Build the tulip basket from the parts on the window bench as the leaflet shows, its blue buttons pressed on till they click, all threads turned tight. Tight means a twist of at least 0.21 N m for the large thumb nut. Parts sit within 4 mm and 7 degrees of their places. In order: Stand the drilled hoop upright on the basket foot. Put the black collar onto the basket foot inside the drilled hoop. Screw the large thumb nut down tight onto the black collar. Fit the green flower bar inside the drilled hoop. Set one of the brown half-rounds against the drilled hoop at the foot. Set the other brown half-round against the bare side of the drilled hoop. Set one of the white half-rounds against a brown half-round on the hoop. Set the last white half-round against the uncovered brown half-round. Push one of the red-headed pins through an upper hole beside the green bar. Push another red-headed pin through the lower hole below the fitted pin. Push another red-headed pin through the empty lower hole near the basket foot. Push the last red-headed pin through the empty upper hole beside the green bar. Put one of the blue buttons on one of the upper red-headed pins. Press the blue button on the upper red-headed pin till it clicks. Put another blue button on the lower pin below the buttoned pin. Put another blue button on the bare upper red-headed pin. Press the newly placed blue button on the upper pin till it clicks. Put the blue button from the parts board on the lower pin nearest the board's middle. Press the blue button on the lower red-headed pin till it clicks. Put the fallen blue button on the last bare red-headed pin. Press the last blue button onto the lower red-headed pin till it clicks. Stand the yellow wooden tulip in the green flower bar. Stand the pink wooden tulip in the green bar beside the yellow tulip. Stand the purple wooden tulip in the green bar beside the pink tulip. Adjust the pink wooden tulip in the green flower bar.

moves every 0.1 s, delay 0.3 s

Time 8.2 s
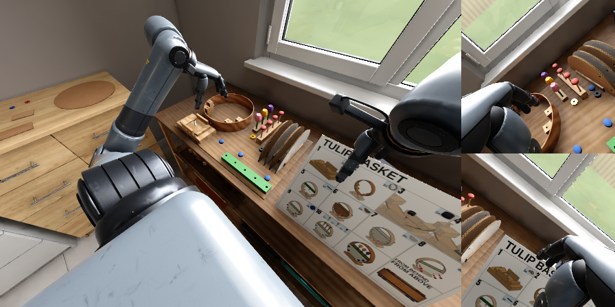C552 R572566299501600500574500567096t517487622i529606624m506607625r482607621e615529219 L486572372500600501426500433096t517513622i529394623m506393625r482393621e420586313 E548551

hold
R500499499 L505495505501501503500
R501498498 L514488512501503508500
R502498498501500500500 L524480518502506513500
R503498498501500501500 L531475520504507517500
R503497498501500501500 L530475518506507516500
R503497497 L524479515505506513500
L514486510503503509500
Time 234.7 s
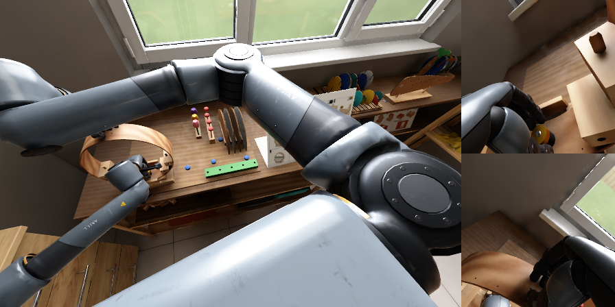C556 R411579325499600500476499597012t518534622i525562624m506563624r486565621e506538324 L413642327495600508555509417027t517475624i525432625m506431625r487460567e390588221 E475556

Lt502480493i499510496m500508495r500500497
Lt503469489i499514494m500512494
Lt502474492i499512496m500509496r500500497
L499500501500502500500i499512496m500509496r500500497
L498500502500511500500t503475492m500510496r500500497
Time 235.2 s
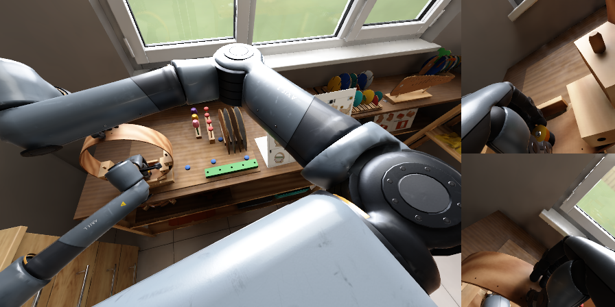C556 R411579325499600500476499597012t518534622i525562624m506563624r486565621e506538324 L413642327495600507555509417018t517472623i525437625m506437624r487460565e390588221 E475556

L498501502500521500500t503474490i499514495m500511495r500500497
L498500502500526500500t502470489i499515495m500512495r500500497
L498500502500527499500t501467487i499517494m500513494e486475494
L497500502500527499500r500499497
L497500502500527500500t499468487
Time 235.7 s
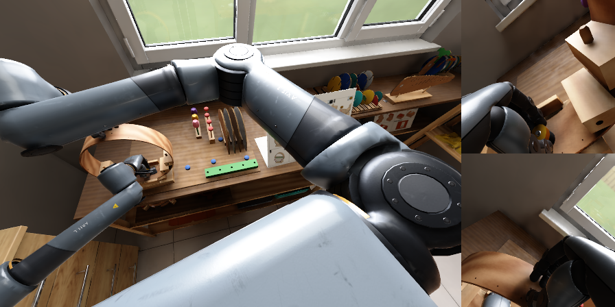C556 R411579325499600501476499597012t518534622i525562624m506563624r486565621e506538324 L413642327497600508532509406017t520471624i525437625m506438624r487460560e387583218 E475556

L497500503500527500500t497468486
L497500503501526499500t495469486r500499499
L496499503501516500500
L495499503500506500500t493469487r500498499
L496499503500502500500
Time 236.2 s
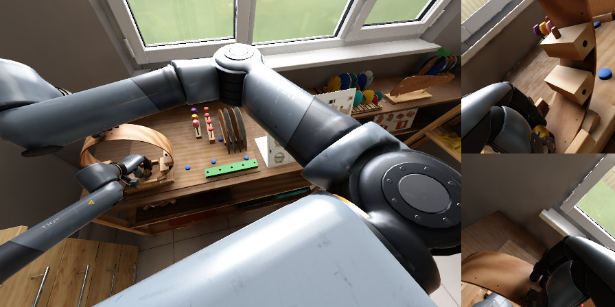C556 R411579325499600501476499597012t518534622i525562624m506563624r486565621e506538324 L414643327502600508484508402015t524470623i525438625m506438624r487459557e380569219 E475556

Lt491470487
L495499503
Lt490470487
Lt495477492i499512496m500510496
Lt496492498i500504499m500503499
Lt500501500i500499500m500499500
Lt499501500i500499500
L496500502t498501500i500499500m500498500
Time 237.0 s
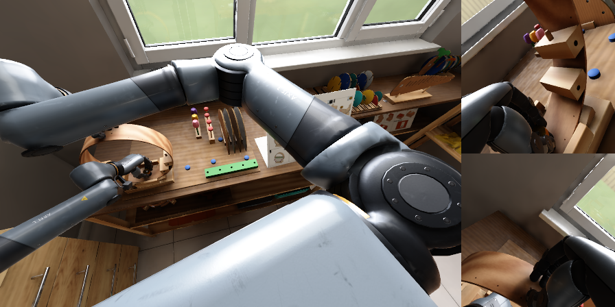C556 R411579325498600501476499597012t518534622i525562624m506563624r486565621e506538324 L413643327502600508479508403015t525470623i525438625m506438624r486457556e380567220 E475556

Lt498501500i500498500m500497500
Lt496504499i501494499m500494500r500501502
Lt493506499i501491499m500492500r500502505
L500501502t491506499i501493499r500503506
Lt495502500i500497500r500502507
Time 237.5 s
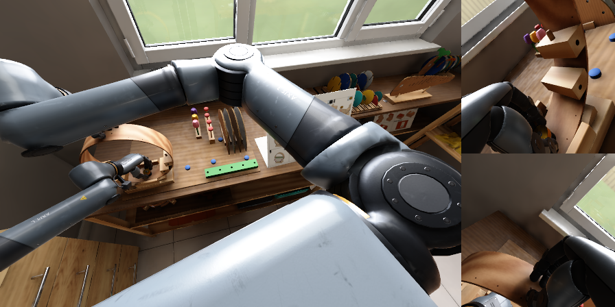C556 R411579325499600501476499597012t518534622i525562624m506563624r486565621e506538324 L413642328502600508479509403023t526475624i525434625m506435624r486457556e380567220 E475556

Lr500501505
Li500501500r500500504
Li500501500
hold
Lt499499500
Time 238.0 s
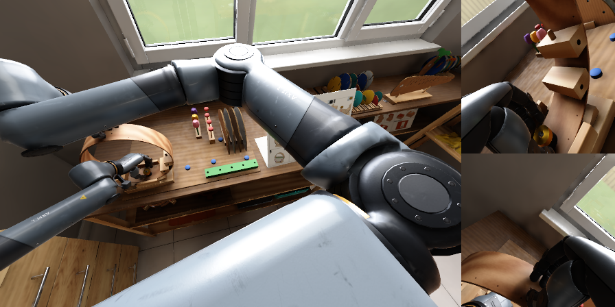C556 R411579325499600500476499597012t518534622i525562624m506563624r486565621e506538324 L413642328502600508478509403035t517479623i526427624m506428624r487460565e380567220 E475556

R500509501m500502501
R500499501t499491502i501507501m500506501r500504500 L499500501
R500487500t499483502i501515501m500513501r499512500 L499499501
R499475500500500500500t499480501i502518501m500518501r499515500 L499497500
R503471499501500501500t500485500i501514500m500514500r499513500 L500496499
R519479502 L501496499
R535491506501500501500e532498519 L501497500
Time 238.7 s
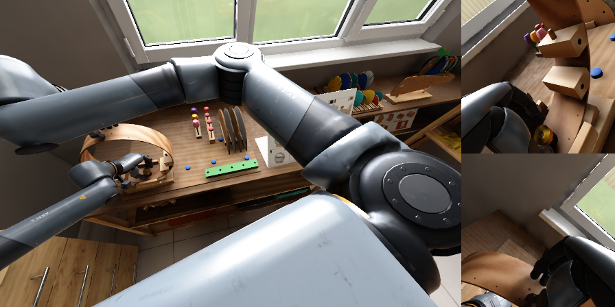C556 R412575325500600500476500597034t517522624i526572625m506572625r485573621e507535322 L413642327502600508478508403034t517478623i526428624m506428624r487460567e380566219 E475556

R547508511e542506523 L500498501
R552520512e547514522 L500498501
R552528512501501499500e549518519 L500497500
R549533511e548516514 L501497500
R545538511 L500497500
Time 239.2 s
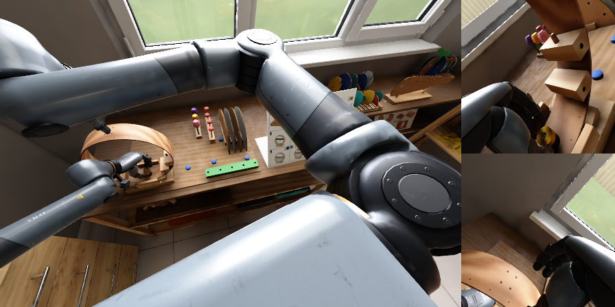C556 R427571328498600501476498597056t517511624i527583625m506583625r484583621e524537332 L413640327502600508478508403034t517478623i526428624m506428624r487460567e380565219 E475556

R542541511501500500500 L500497500
R539544510 L500497500
R537546509 L500497500
R535547508500501499500e534517496 L500496500
R534548506501501499500e532513495 L500497500
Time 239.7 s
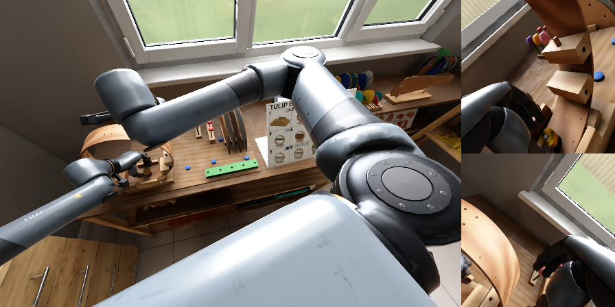C556 R452590334498600504476496597056t517511624i527583625m506583625r484583621e549547336 L413639327502600508478508403034t517478623i526428624m506428624r487460567e379564219 E475556

R534549503 L500497500
R535548502501501500500 L500497500
R537545500 L500497500
R540543497501500500500e532511487 L500498499
R542539495501500500500e532506486 L500497499
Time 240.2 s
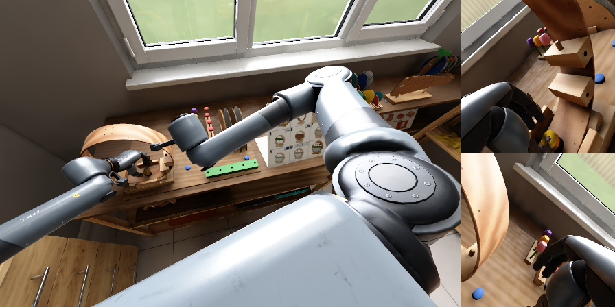C556 R472616337499600505477495597056t517511624i527583625m506583625r484583621e567556333 L413637328502600508478509403034t517478623i526428624m506428624r487460567e379563219 E475556

R541534495e531504485 L500497500
R532529496501500500500e523505487 L500497500
R521524498e514505491 L500497500
R510514499
hold
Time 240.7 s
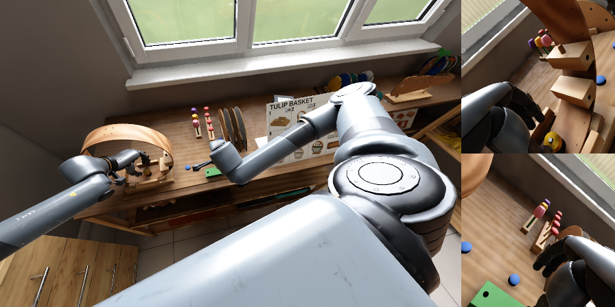C556 R493637335499600506477494597056t517511624i527583625m506583625r484583621e584560326 L413635327502600508478508403034t517478623i526428624m506428624r487460567e379562219 E475556

hold
hold
hold
R501500500
hold
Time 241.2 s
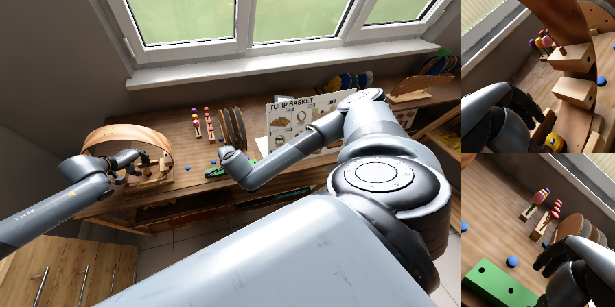C556 R497642334498600507477493597056t517511624i527583625m506583625r484583621e585561324 L413635327502600508478508403034t517478623i526428624m506428624r487460567e379562219 E475556

R500500500 L501498499
hold
hold
hold
R500510499
R501520498500501500500
